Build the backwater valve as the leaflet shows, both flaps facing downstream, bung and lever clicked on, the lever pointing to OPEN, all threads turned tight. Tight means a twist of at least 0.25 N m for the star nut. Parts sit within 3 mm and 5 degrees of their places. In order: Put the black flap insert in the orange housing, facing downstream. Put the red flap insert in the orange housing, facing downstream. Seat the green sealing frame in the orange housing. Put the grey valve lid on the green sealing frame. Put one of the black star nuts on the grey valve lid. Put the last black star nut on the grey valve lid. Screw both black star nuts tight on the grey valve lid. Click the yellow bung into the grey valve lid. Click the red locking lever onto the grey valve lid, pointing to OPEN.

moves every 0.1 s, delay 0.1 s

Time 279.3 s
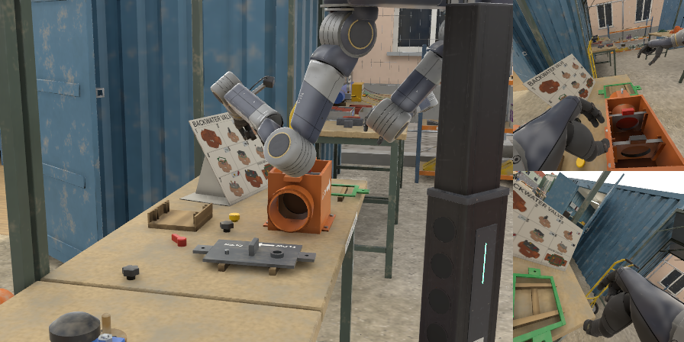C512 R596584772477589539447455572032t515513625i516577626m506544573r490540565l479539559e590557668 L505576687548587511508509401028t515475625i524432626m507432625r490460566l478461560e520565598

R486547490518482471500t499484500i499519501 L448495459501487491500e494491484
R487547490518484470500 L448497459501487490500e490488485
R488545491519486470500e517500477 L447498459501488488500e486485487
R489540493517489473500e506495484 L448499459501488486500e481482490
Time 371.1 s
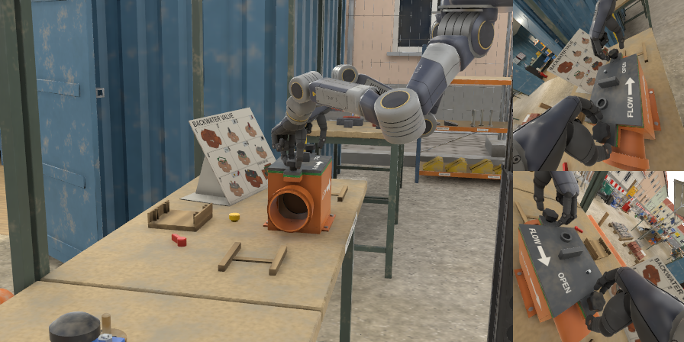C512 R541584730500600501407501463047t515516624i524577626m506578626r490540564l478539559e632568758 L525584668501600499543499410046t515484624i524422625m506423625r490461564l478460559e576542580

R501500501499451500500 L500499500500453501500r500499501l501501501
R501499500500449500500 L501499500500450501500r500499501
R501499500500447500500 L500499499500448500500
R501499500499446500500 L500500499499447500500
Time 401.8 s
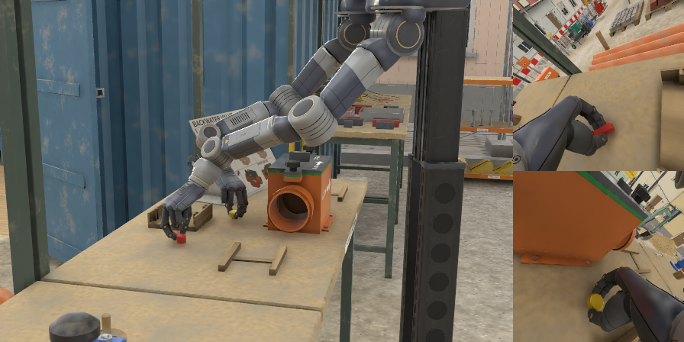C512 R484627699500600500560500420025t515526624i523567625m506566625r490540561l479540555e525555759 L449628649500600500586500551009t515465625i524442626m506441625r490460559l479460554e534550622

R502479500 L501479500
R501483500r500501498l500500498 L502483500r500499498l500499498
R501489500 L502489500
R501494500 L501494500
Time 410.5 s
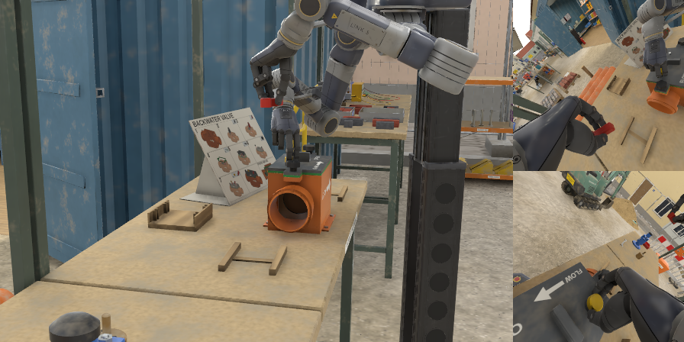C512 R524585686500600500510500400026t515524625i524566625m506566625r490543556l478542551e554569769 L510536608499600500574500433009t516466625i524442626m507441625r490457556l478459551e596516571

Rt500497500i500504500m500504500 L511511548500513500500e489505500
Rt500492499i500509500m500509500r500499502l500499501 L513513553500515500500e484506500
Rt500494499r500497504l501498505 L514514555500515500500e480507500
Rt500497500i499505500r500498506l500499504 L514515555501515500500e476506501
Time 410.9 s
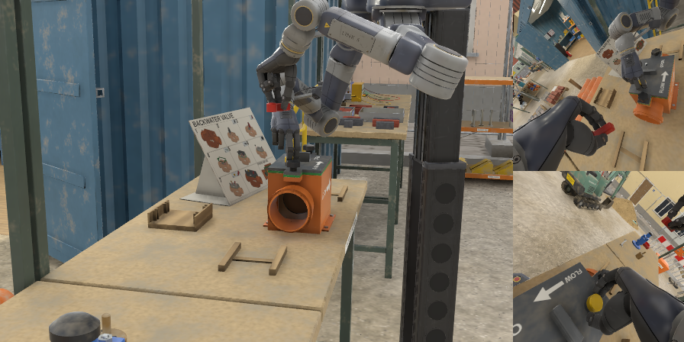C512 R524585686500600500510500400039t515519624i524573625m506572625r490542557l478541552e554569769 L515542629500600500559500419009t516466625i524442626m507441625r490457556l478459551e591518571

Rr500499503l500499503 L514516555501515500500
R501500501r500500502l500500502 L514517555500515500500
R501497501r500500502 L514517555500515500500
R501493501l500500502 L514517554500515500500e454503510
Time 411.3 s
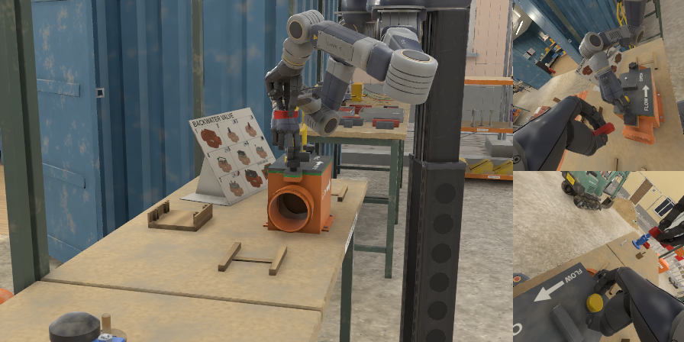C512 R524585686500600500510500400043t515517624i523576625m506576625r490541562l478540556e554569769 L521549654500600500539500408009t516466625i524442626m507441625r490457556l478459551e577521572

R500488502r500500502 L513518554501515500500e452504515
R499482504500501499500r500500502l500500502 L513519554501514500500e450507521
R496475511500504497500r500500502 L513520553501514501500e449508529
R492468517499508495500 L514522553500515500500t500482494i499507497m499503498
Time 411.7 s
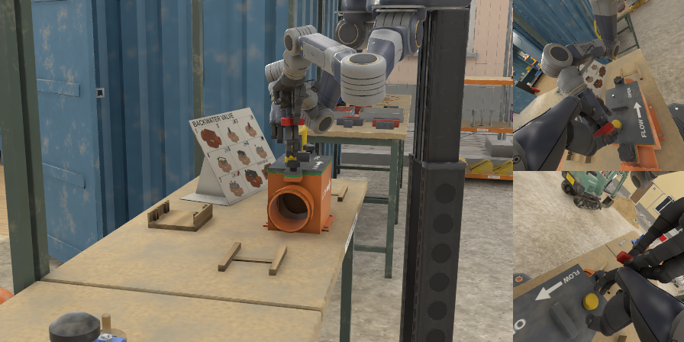C512 R523580688501600502508502400043t515517624i523576625m506576625r490541565l478540558e550567770 L526556677500600500517500401008t516472626i522448624m506449622r490457556l478459551e555523579

R486457524498514492500r500500501l501499501 L519531556499516498500
R502498500500500499500 L501498497501499500500i502490505m501485508
Ri500502500 L488489474t498465492m501473520
R508499498509498499500 Lt496489496i500501500m500497502
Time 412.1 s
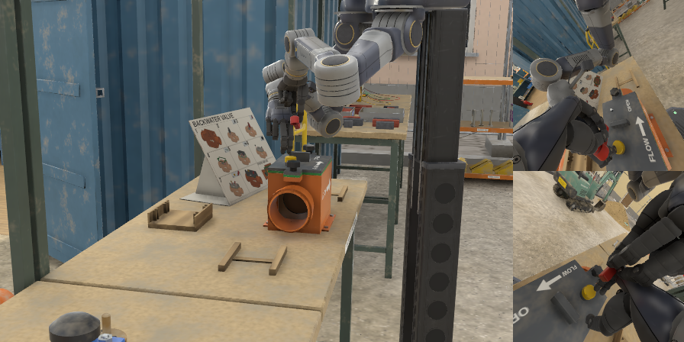C512 R520580693501600496505496400043t515517624i523575625m506576625r490540566l479539560e557570770 L528556686498600502510502401000t519459623i523448623m506446623r490457555l478459551e544524586

R508497496
Ri501501501
hold
R507496499 L492501499
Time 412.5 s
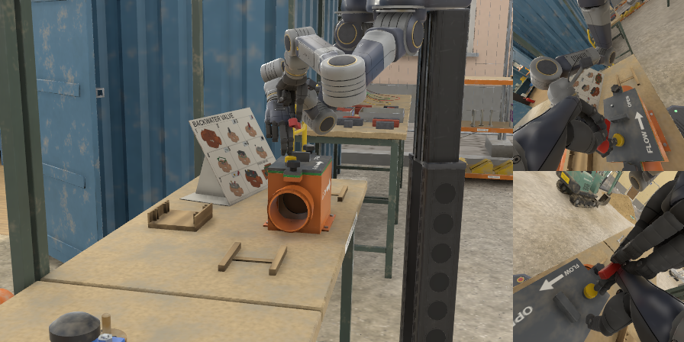C512 R520580692504600502505502400044t515517624i524577626m506576625r490540566l479539560e552568771 L528556684499600502510502401000t520459623i523448624m506451620r490457556l478459551e546524585

R506495497 L491500498t495501502i500500502m501496505r500503511l501502509
R504494497 L489499498
R502493498i500499499 L487499498t495499501i500501501m501496505
R500493498 L485499498i500499500m500494503
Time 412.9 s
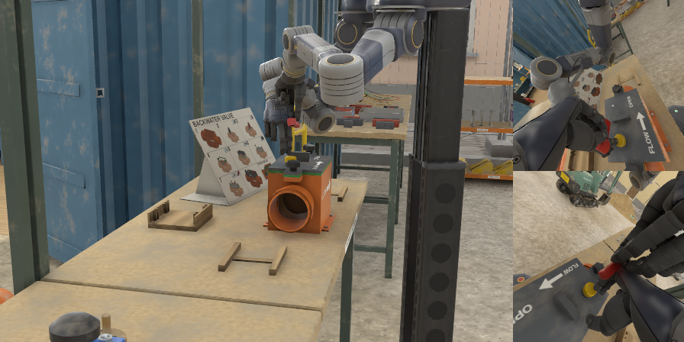C512 R519579693504600502504502400044t515517624i524577626m506576625r490540566l479539560e551567771 L526555685499600502510502401000t520460625i523450625m506452622r490460565l479461559e545523585

R498492498i499499499 L484499498t496492497i500502499m500498502r500500499l500500499
R496492497 L482498498t497486495i499505499m500500501r500500497l500500497
R494492496 L480499497t497484494i498506498m500501500l501500497
R492493496i500501500 L479499497m500500501r500500497e496495501
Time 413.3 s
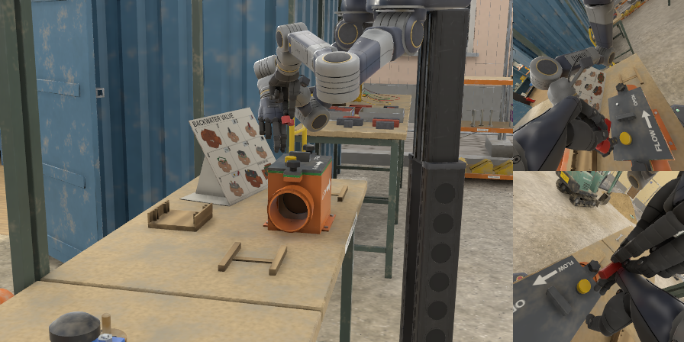C512 R514577693504600502504502400043t515517624i523575625m506576625r490540566l479539560e545565772 L521554685499600501510501401000t520459625i524450625m506454621r490460564l478461557e543522586

R491494496 L478500497t496488496i498504499m500498502r500500497l501499498
R491495495 L477500496t496493497i499503499m500496502l500500498
R491495494i501501501 L477501495r500499497l500500498
R490495494 L476501495l500499499
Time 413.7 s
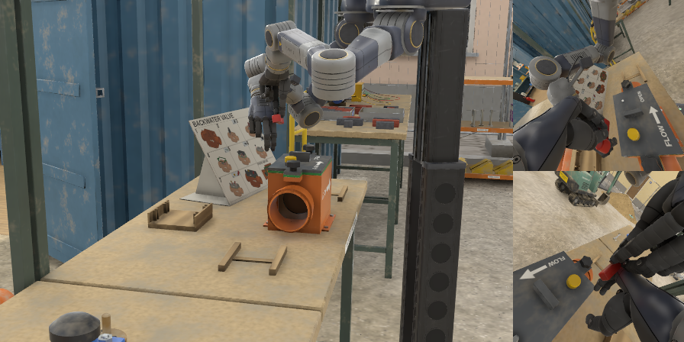C512 R508577692504600502505502400043t515517624i523576625m506576625r490540566l479539560e541562772 L515553684499600501510501401000t520459625i524449626m506455621r490460561l479460555e541521587

R491496494 L476501495
R491496494 L477501495t496491497r500499500
R491496494 L477502494t496489497i499504499m500496503r500499499l500500499
R491496494 L477502494t496488496i498505498m500497502
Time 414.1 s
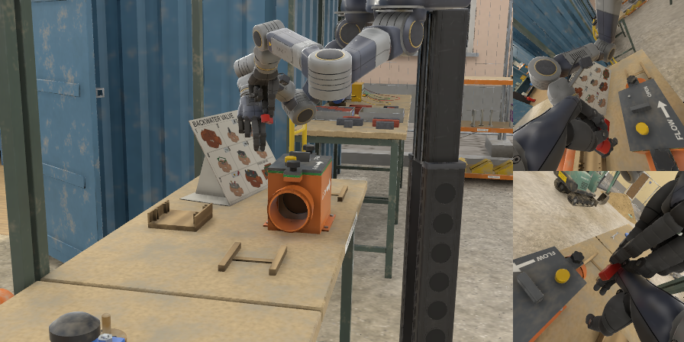C512 R501576691504600502505502400044t515517624i524576626m506576625r490540566l479539560e535559771 L508553683499600501510501401000t520460624i524449625m505455621r490459560l478459554e539521588

R491497493 L477502494t496491497i499504499m500496503r500499498
R491497493 L477503494t495492498i499503499r500500499e496497502
R492498493 L478504493r500500501l501500501
R493500492i500500499 L479505492
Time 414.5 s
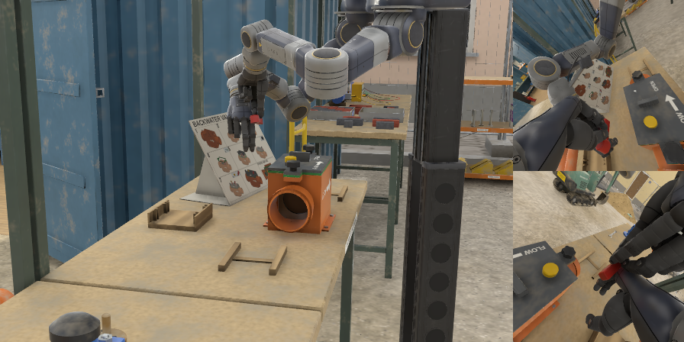C512 R494577690504600502504502400044t515517624i524576626m506576625r490540566l479539560e531557770 L500553682499600501510501401000t520460625i524449626m505455621r490458558l478459553e538520590

R494501491 L480507492t496492497
R494502490 L480508492
R495503489 L481509491
R496505489 L482510490
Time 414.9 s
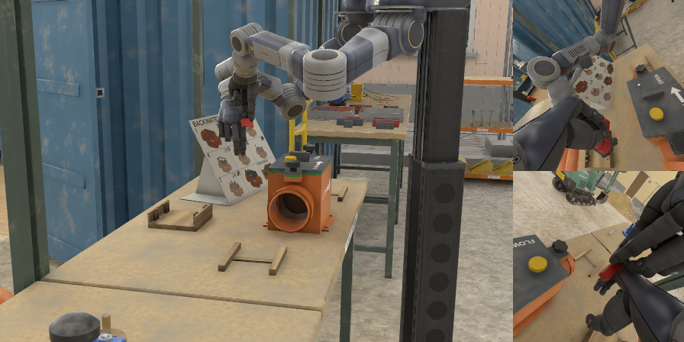C512 R488579687504600502504502400043t515517624i524576625m506576625r490540566l479539560e527555767 L494556679499600501510501401000t521460625i524449626m505455621r490458560l479459554e537521591

R496506489 L482512490
R496506489 L483512489r500501501
R496506488 L483512489
R496506488i499501501 L483512489
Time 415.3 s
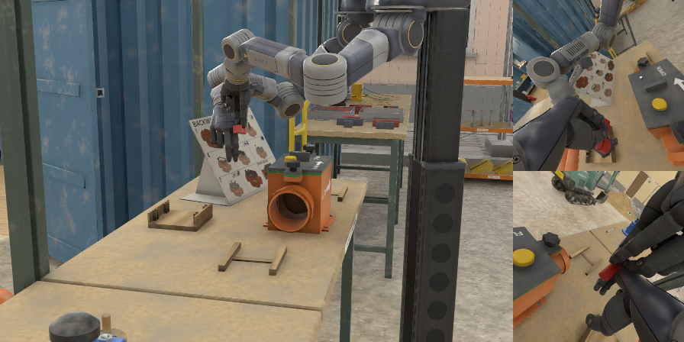C512 R483584684505600502505502400043t515517624i524576625m506576625r490540566l479539560e525553765 L489560676499600501510501401000t521460625i524449626m505455621r490459560l479459554e537524591

R496506489 L483512489m501495503
R497506489 L483512490e499501502
R497507489 L484513490t495492497
R498508489i501499500 L485513490
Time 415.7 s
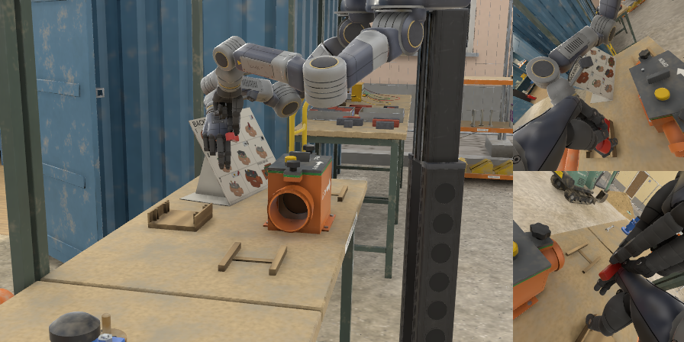C512 R478588681504600502504502400044t515517624i523577626m506576625r490540566l479539560e523552761 L484564673499600501510501401000t521460625i524449626m506455621r490459561l479459554e538525592

R499508491 L486514491
R500509492 L487515493
R502510493 L489516493
R504511493 L491516494
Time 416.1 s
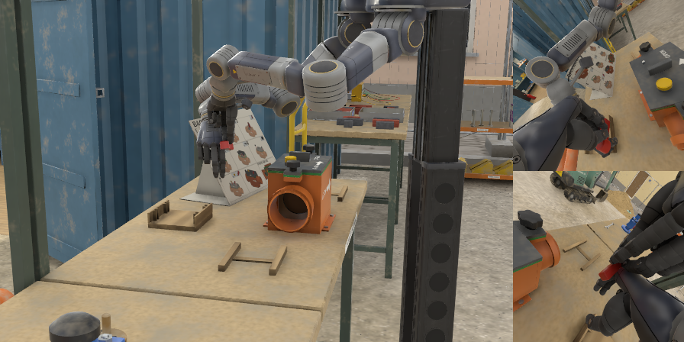C512 R474594678504600502504502400043t515517624i524576626m506576625r490540566l479539560e521551757 L481571670499600501510501401000t521459625i524449626m506455621r490459561l479459554e538528593

R505511494i500500499e501502499 L492517495
R506512495 L493518496
R506513496 L493519496
R506513496 L494518497
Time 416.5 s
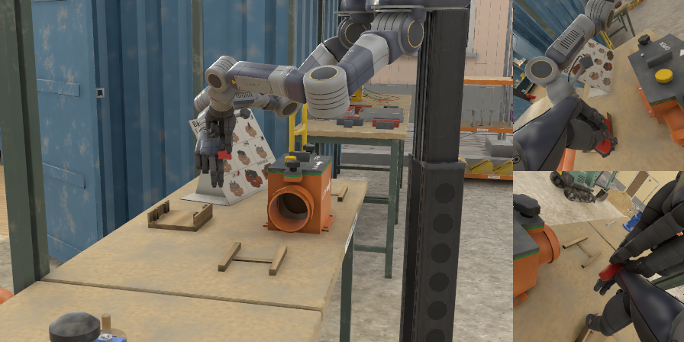C512 R473600678504600502504502400043t515517624i523575625m506576625r490540566l479539560e521552757 L480577670499600501510501401000t521460625i524449626m506455621r490459561l479459554e539530594

R507511496i501501500 L494517497e501504502
R507509497 L495515497
R507507496 L495513496
R507505496 L494511496
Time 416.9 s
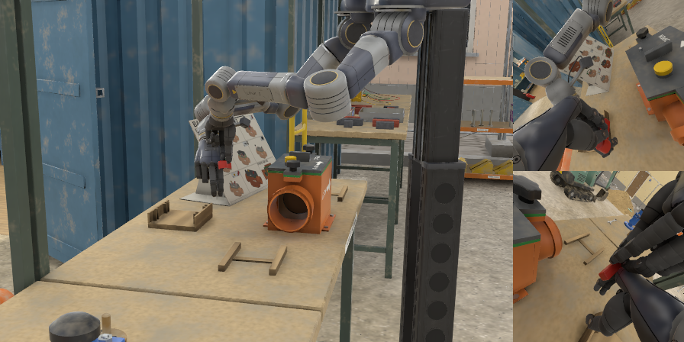C512 R473606678504600502505502400043t515517624i524576625m506576625r490540566l479539560e523553755 L480583670499600501510501401000t521459625i524449626m506455621r490459561l479459554e539533595

R507503496i500501501 L494508496
R507501496 L494506497
R507499497 L494505497
hold
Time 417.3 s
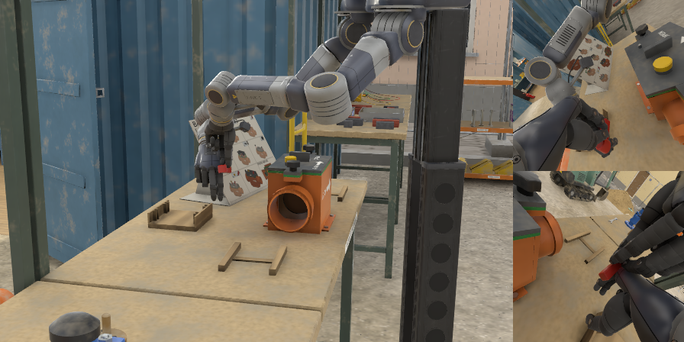C512 R473609678504600502504502400044t515517624i524577626m506576625r490540566l479539560e523553755 L480585670499600501510501401000t521460625i524449626m506455621r490459561l479459554e540534595

hold
R507498496 L495503496
R507499496 L495504496
R507500496 L495506496
R507502497i500500499 L494508497
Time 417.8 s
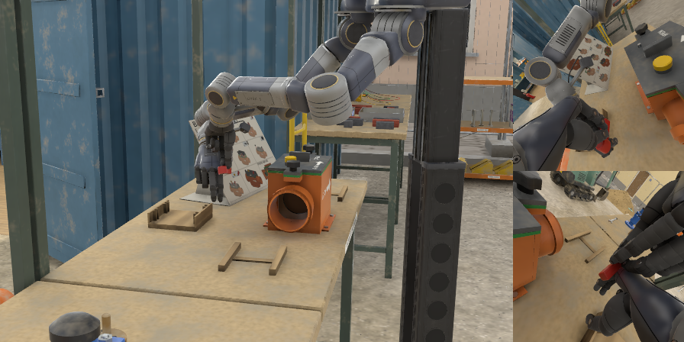C512 R473610678504600502505502400044t515517624i524576626m506576625r490540566l479539560e523554755 L480586670499600501510501401000t521459625i524449626m506455621r490459561l479459554e540535595

R507504497 L494510497
R507506496 L494512496
R507508496 L494514496
R507510496 L494516496
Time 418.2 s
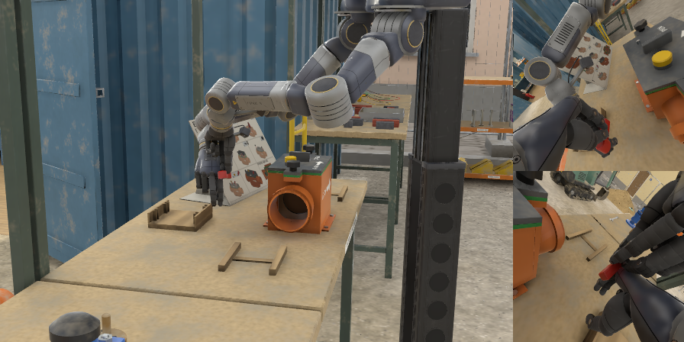C512 R473613678504600502505502400043t515517624i524576625m506576625r490540566l479539560e524554754 L480590670499600501510501401000t521459625i524449626m506455621r490459561l479459554e540536596

R507512496 L494517496
R506513496 L494518497
R506513496i500500501 L494519497e500505504
R506513496 L494519497
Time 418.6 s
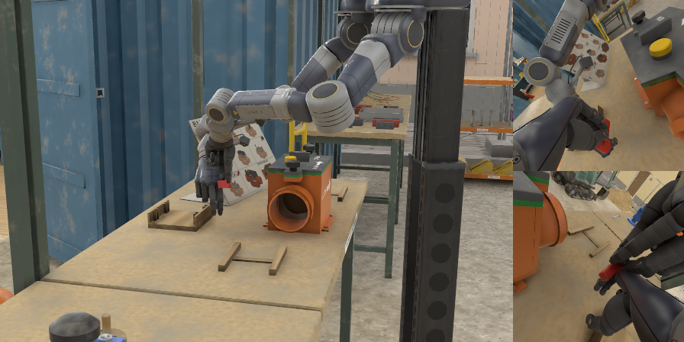C512 R473620678504600502505502400043t515517624i524576625m506576625r490540566l479539560e524555752 L480596670499600501510501401000t521460625i524449626m506455621r490459561l479459554e541539598

R506512496 L495518496
R507511496 L495516497
R506509496 L494515497
R506507496 L494513497
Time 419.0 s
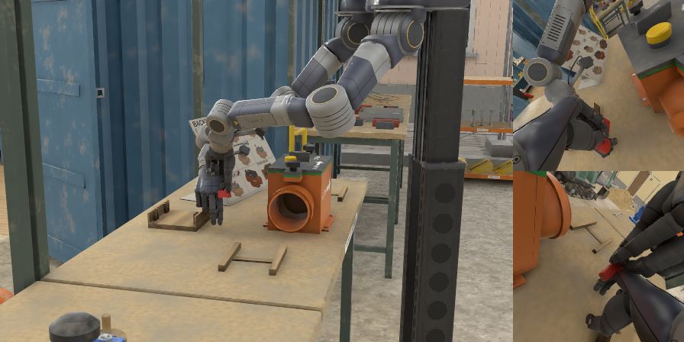C512 R473627678504600502505502400043t515517624i524576626m506576625r490540566l479539560e525555749 L479603670499600501510501401000t521460625i524449626m506455621r490459561l479459554e542542599

R506505496 L494510496
R506503496 L494509496
R506501496i501501499 L494507497
R506499497
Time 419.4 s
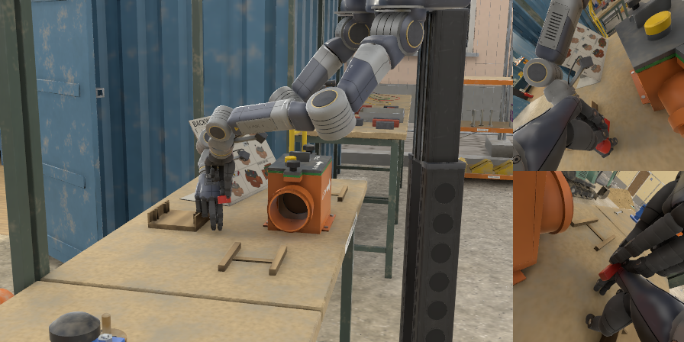C512 R473630678504600502505502400043t515517624i523576626m506576625r490540566l479539560e524555747 L479607670499600501510501401000t521460625i524449626m506455621r490459561l479459554e542543600

L495503497
R506497496
R506497496 L496501496
L497500496
L497500497
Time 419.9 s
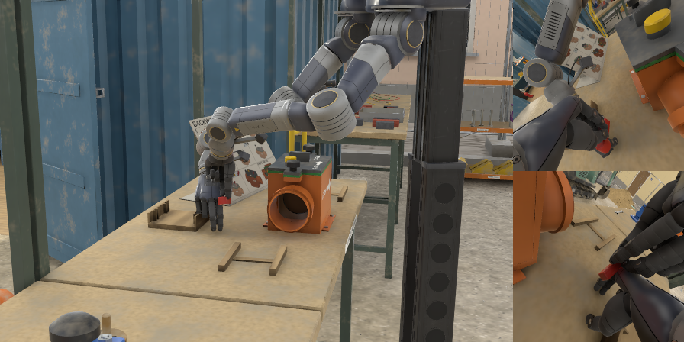C512 R473630678504600502505502400044t515517624i524576625m506576625r490540566l479539560e525555747 L480607670499600501510501401000t521460625i524449626m506455621r490459561l479459554e542544600

L498500497
Ri500500501 L498500497
Ri499500501 L499499498
L499498498
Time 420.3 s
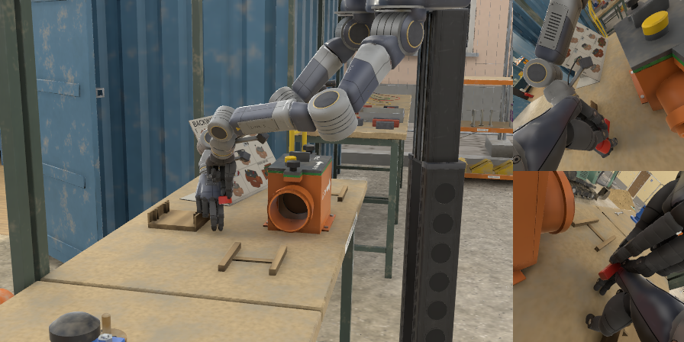C512 R473630677503600501505501400044t515517624i524577625m506576625r490540566l479539560e525556747 L480606669499600501510501401000t520460625i524449626m506455621r490459561l479459554e543544600

L500498498t496491497i499504498m500496502
L501498498t496490497m500497502r500499499
L502497498t497489496i498505498m500498501l500500499
Ri500499500 L503496498t497488496m500499501r500499498
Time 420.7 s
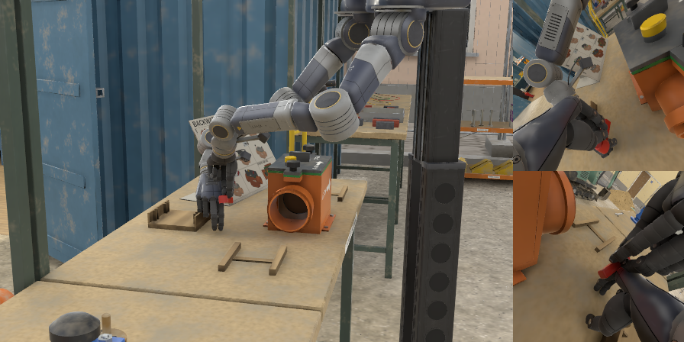C512 R473630677502600501506501400044t515517624i523576626m506576625r490540566l479539560e525556747 L481606669498600501511501401000t519459625i524449625m506453622r490459560l479459554e544544599

L504495497t498487495i498506498l500500498
Ri500499499 L503496497t498486495i498507497m500501500r499499498l500499498e501496495
Lt499486495i498508497m500502499r499499498e499496497
Ri500501500 Lr500499498l500499499
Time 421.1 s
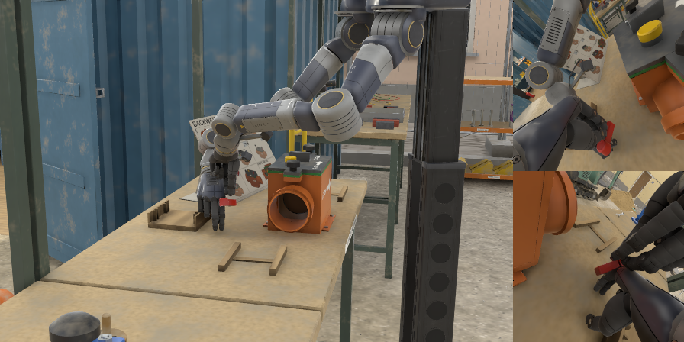C512 R474630677501600501507501400043t515517624i523575626m506576625r490540566l479539560e525556748 L482605669498600501511501401000t517457624i524448626m506452623r490458558l478459553e545543598

R501499500500500500500 L501500500
Lt499494498i499506498m500499501r500499498l500499498
Lt498498499i499504499m500498502r500500499l501500500
Li500503499r500501501l501501501
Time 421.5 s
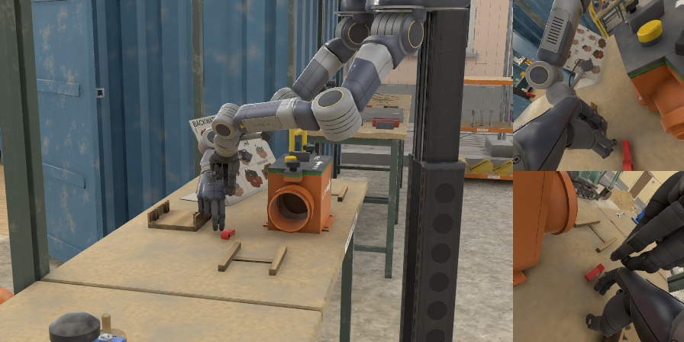C512 R474630677501600502507501400044t515517624i523576626m506576625r490540566l479539560e525556748 L482605669498600501511501401000t517456624i524448626m506452623r490457556l478458551e545543597

Lr500502503l501502503
Lr500501504l500501503
Li499503499m500499500r500501503l500501503
hold
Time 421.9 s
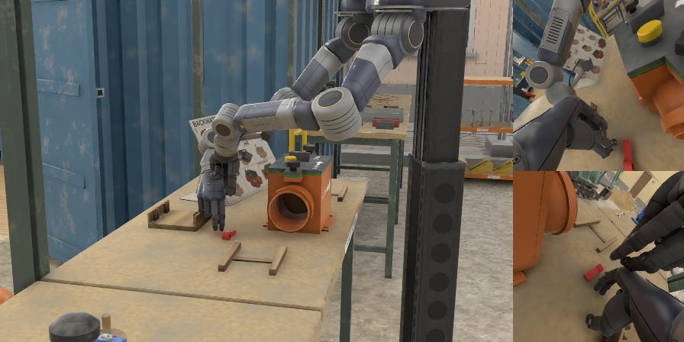C512 R474630677501600502507501400044t515517624i523576626m506576625r490540566l479539560e525556748 L482605669498600501511501401000t517458624i525448626m506451624r490458559l478460554e545543597

Lt499496499
R501499501 L501499500i499504499
R501498503 L502497498
R502496506 L502495496
R502493511 L502492493i499503499
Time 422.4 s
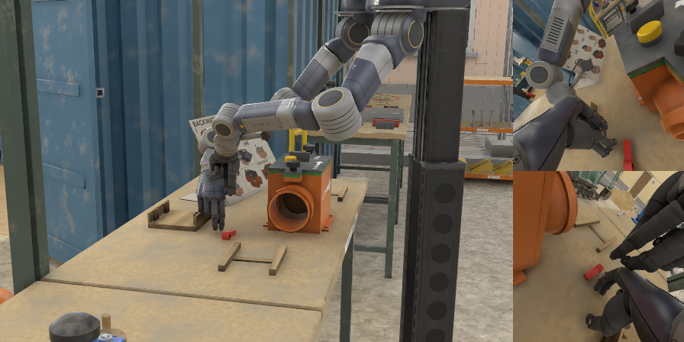C512 R474629677501600502507501400044t515517624i523576626m506576625r490540566l479539560e526556748 L482604668498600501511501401000t517457624i525448626m506451624r490459561l478460555e545543597

R502491515 L502488490500502499500r500500501l501500501
R503488518 L501484489500507496500
R502483522500502499500 L499480489499511492500r500500501
R501477525500504497500 L496477491498517489500
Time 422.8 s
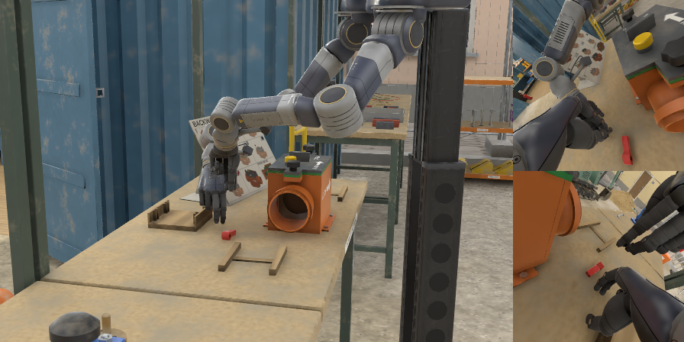C512 R474624684501600501506501400044t515517624i523576626m506576625r490540566l479539560e529559756 L483598664502600501504501400000t517457625i524448626m506451624r490459561l479460556e542538596

R501469528500507495500 L494476494498520487500
R499459533500511492500 L494479497498519487500
R499453536499514490500e504497525 L496483499498515490500
R499450538499515490500 L499489499498510493500
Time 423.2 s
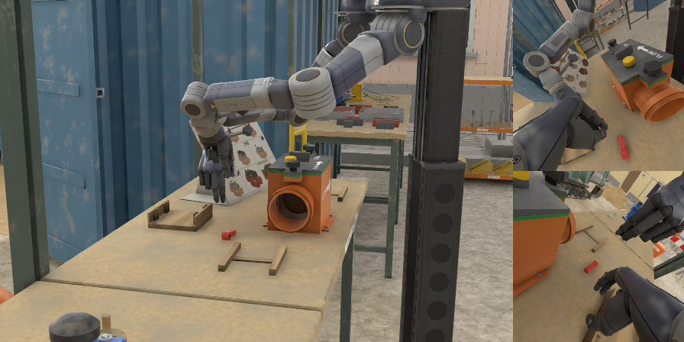C512 R474612696508600500496501400044t515517624i523576626m506576625r490540566l479539560e532560764 L481589661518598496479500402000t517457625i524448626m506451624r490459562l479460556e530531604

R500448538499515490500 L500494499499506496500
R500447538498516489500 L501498499
R499448539497516489500
R498449540496516489500
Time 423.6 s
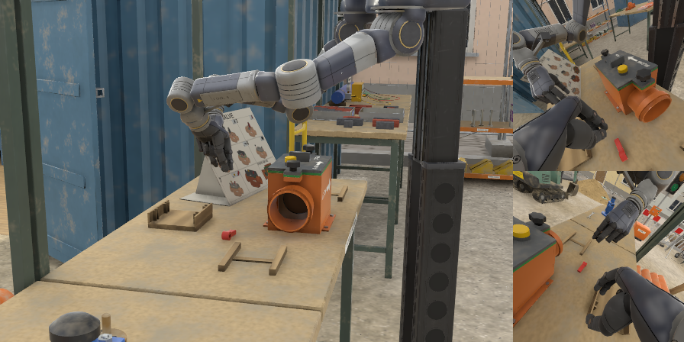C512 R474589713523597494472500404044t515517624i523576626m506576625r490540566l479539560e534558774 L480586661525597492469500405000t517457625i524448626m506451624r490459562l479460556e525528610

R499450540496516490500e498487520
R499450540495516490500e498485521
R500450541494517490500
R500451541494517491500
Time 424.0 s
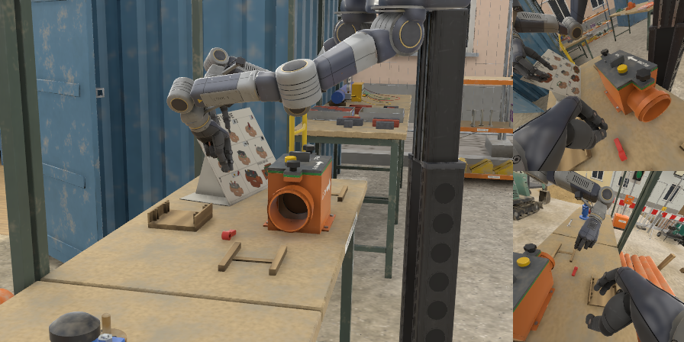C512 R474567731534592480449500414044t515517624i523576626m506576625r490540566l479539560e535553783 L480586661525597492469500405000t517457625i524448626m506451624r490459562l479460556e525528610

R500452541493516491500
R500452542492516491500e502477528
R501453542492517492500e508471537
R501453543492517493500e509473531
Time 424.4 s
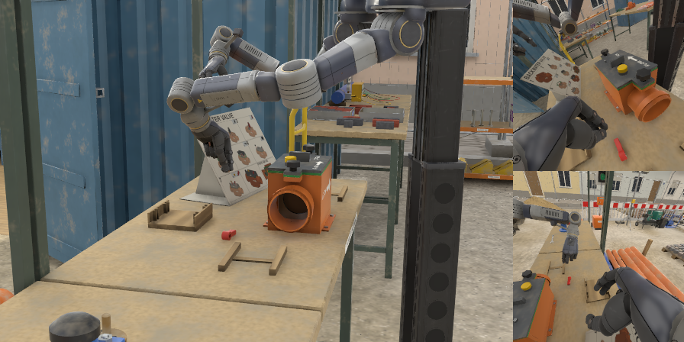C512 R473544749538583460428500430044t515517624i523576626m506576625r490540566l479539560e535546792 L480586661525597492469500405000t517457625i524448626m506451624r490459562l479460556e525528610

R502454543491517493500e511473528
R502454543490518494500e512474525
R502455543490518495500e510478519
R502457542490517496500e507481514
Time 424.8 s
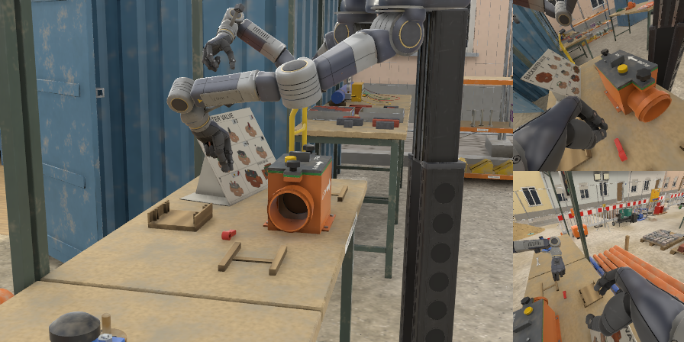C512 R473523768532573439412500453044t515517624i523576626m506576625r490540566l479539560e541534806 L480586661524597492469500405000t517457625i524448626m506451624r490459562l479460556e525528610

R502461538490516496500e506482512
R502467532491513497500e506484510
R502475524494510498500
R502484514496506499500
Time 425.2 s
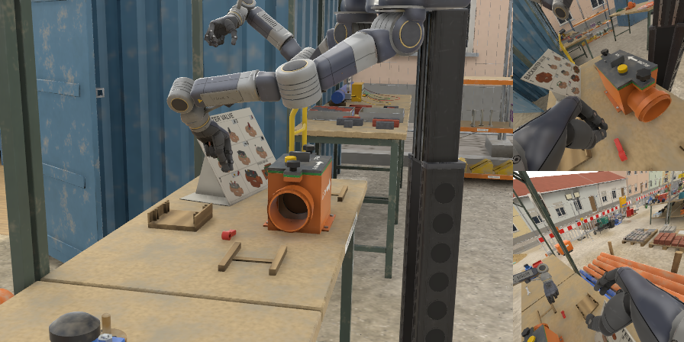C512 R473506785520560423403500475044t515517624i523576626m506576625r490540566l479539560e544526812 L480586661524597492469500405000t517457625i524448626m506451624r490459562l479460556e525528610

R502492506498503500500
hold
R501499499
hold
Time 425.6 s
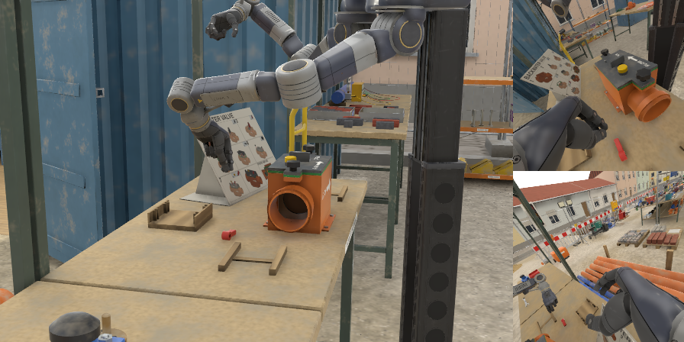C512 R473501789515557419402500482044t515517624i523576626m506576625r490540566l479539560e545524813 L480586661524597492469500405000t517457625i524448626m506451624r490459562l479460556e525528609

hold
hold
R502499498
R502499497 L502499498
R502499496 L502499497
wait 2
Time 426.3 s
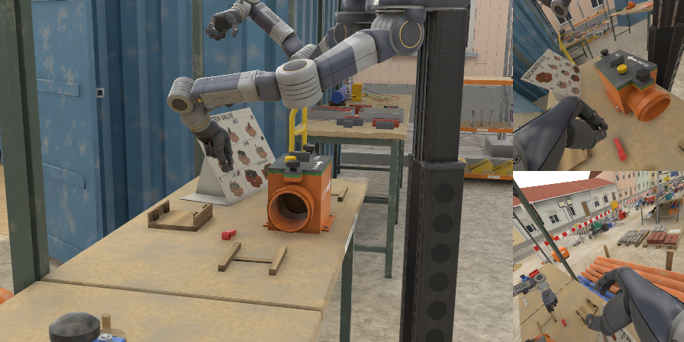C512 R473501789515557419402500481044t515517624i523576626m506576625r490540566l479539560e545524813 L480586660524597492469500405000t517457625i524448626m506451624r490459562l479460556e525528609

R502499499
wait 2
Lt498501500i500496501m500501499
Lt498518503i500480503m499508487r500500501
Lt499530503i497462502m499511468r500500502l500500501
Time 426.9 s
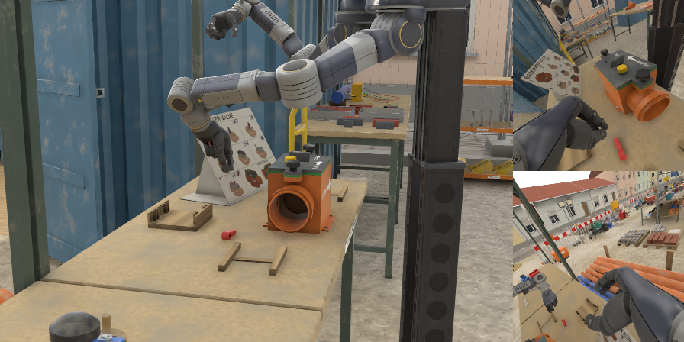C512 R473501789515557419402500481044t515517624i523576626m506576625r490540566l479539560e545524813 L480586660524597492469500405000t516458625i525446627m506452623r490459562l479460556e525528609

Lt497548499i494457499m500506458l500500502
Lt500537497i494469496m501499468r500500502l500501503
Lt500527495i495481495m501495483r500500502
Li496489496m501497494
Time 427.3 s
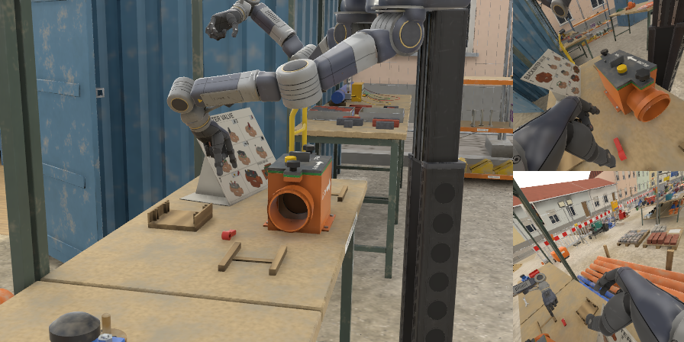C512 R473501789515557419402500481044t515517624i523576626m506576625r490540566l479539560e545524813 L480586660524597492469500405058t515504625i519404627m505459579r490459564l479461558e525528609

Lm501498497r500501501l500500501
Lr500501501
R502500499 L502501499m500499499
R502505499e499505500 L502506499e498502500
